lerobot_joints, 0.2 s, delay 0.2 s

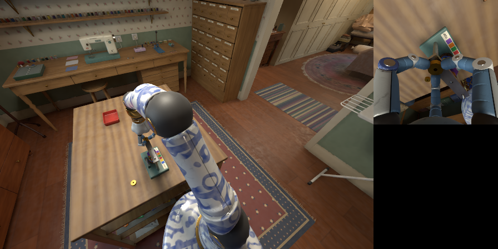R joints -32 31 -10 91 6 59 161, 512 205 136, 0 0 -100, -78 -62 0, 22, tips 0 -20 132, 16 9 132, -16 9 132. Torso joints 510. Base. Camera 18 129 720, 67 -19 -72, -28 -96 0
{"j1.pos": -31.7, "j2.pos": 30.8, "j3.pos": -10.2, "j4.pos": 91.0, "j5.pos": 6.2, "j6.pos": 58.9, "j7.pos": 161.4, "grip.pos": 16, "thumb_x.pos": 0.0, "thumb_y.pos": -19.5, "thumb_z.pos": 131.8, "index_x.pos": 16.4, "index_y.pos": 9.0, "index_z.pos": 131.9, "middle_x.pos": -16.4, "middle_y.pos": 9.3, "middle_z.pos": 132.3, "t1.pos": 509.8, "forward.pos": 0.0, "left.pos": 0.0, "turn_left.pos": 0.0}

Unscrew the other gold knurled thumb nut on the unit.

{"j1.pos": -24.9, "j2.pos": 30.5, "j3.pos": -0.7, "j4.pos": 90.8, "j5.pos": 0.3, "j6.pos": 58.9, "j7.pos": 122.9, "grip.pos": 4, "thumb_x.pos": 0.0, "thumb_y.pos": -13.1, "thumb_z.pos": 128.8, "index_x.pos": 7.4, "index_y.pos": 4.6, "index_z.pos": 125.9, "middle_x.pos": -6.9, "middle_y.pos": 3.8, "middle_z.pos": 125.8, "t1.pos": 509.6, "forward.pos": -0.1, "left.pos": 0.1, "turn_left.pos": 0.0}
